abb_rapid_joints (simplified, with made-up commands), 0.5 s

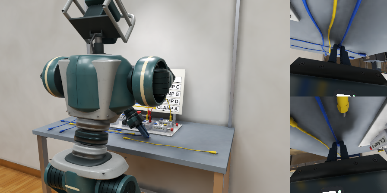R joints 90 -12 -125 80 96 -96 -1, 375 -37 24, 0 -65 -76, 100 0 0, 11. L joints 89 59 -125 111 53 -93 -27, 374 425 23, 0 66 -75, -100 0 0, 11. Torso joints 410. Base. Camera -675 -526 462, 89 42 -19, 42 -91 -1
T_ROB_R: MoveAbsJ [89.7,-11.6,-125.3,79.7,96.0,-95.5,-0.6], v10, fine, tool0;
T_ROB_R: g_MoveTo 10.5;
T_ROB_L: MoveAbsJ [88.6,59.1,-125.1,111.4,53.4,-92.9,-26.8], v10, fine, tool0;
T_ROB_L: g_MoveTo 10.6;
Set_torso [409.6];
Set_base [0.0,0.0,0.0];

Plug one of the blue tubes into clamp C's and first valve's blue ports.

T_ROB_R: MoveAbsJ [101.8,15.6,-111.2,104.0,96.3,-79.1,-2.1], v300, fine, tool0;
T_ROB_R: g_MoveTo 0.3;
T_ROB_L: MoveAbsJ [101.9,75.8,-112.3,112.0,80.9,-85.2,-51.0], v200, fine, tool0;
T_ROB_L: g_MoveTo 0.0;
Set_torso [408.1];
Set_base [-0.1,0.0,0.0];
